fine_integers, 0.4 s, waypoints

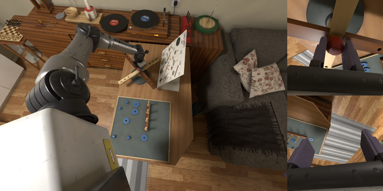R 545 -252 513, 0 0 -100, 0 -100 0, 94. L 381 579 130, -1 -1 -100, 30 -95 0, 33. Base. Head 66 68. Camera 183 52 907, 15 35 -93, 91 -41 0
54527,-25183,51321,31408,-1,6,9400,38073,57944,12983,31010,4778,-131,3264,0,0,0,11505,11809

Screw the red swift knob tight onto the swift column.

54559,-25135,51337,31412,4,15,9400,38114,58031,12983,31331,1929,-119,4764,3,3,-3,11486,11810
